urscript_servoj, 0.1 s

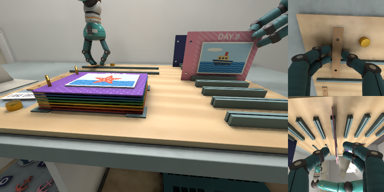R joints 104 76 -67 86 -44 73 20, 554 -165 905, -11 69 -71, -99 -15 1, 28, tips 0 -23 146, 12 22 146, -12 22 146. L joints 126 55 -119 43 -51 83 -77, 657 344 813, -12 -1 -99, 12 -99 0, 21, tips 0 20 145, 12 -18 147, -12 -18 146. Torso joints 344. Base. Head 13 25. Camera 180 21 897, 88 21 -42, 23 -97 0
servoj([1.8157, 1.3337, -1.1741, 1.4996, -0.7697, 1.2828, 0.3474]) # right
rq_move(199) # right
set_thumb([0.000, -0.023, 0.146]) # right
set_index([0.012, 0.022, 0.146]) # right
set_middle([-0.012, 0.022, 0.146]) # right
servoj([2.1968, 0.9519, -2.0687, 0.7442, -0.8959, 1.4413, -1.3400]) # left
rq_move(213) # left
set_thumb([0.000, 0.020, 0.145]) # left
set_index([0.012, -0.018, 0.147]) # left
set_middle([-0.012, -0.018, 0.146]) # left
set_torso([0.344])
set_base([0.000, 0.000, 0.0000])
set_head([0.2321, 0.4341])

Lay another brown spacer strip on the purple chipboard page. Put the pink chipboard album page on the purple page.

servoj([1.8152, 1.3335, -1.1740, 1.5004, -0.7705, 1.2813, 0.3475]) # right
rq_move(204) # right
set_thumb([0.000, -0.020, 0.146]) # right
set_index([0.012, 0.020, 0.146]) # right
set_middle([-0.012, 0.020, 0.146]) # right
rq_move(216) # left
set_thumb([0.000, 0.018, 0.145]) # left
set_index([0.012, -0.017, 0.147]) # left
set_middle([-0.012, -0.017, 0.146]) # left
set_base([0.000, 0.000, -0.0003])
